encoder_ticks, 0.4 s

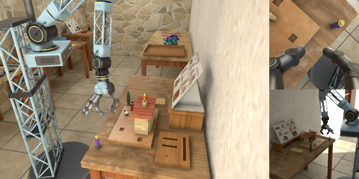R joints 17 47 -17 135 10 -12 122, 425 -319 167, 4 -31 -95, -94 -33 6, 37, tips 0 -31 176, 30 125 157, 0 29 178, -30 125 157. Torso joints 748. Camera 484 -1308 789, 9 89 -45, 99 -11 -2
2246,2578,1852,3589,2165,1913,3433,37,0,-31,176,30,125,157,0,29,178,-30,125,157,748

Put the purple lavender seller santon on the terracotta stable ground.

2398,2607,1841,3565,1863,1846,3466,38,0,-31,176,30,124,157,0,30,178,-30,125,157,748
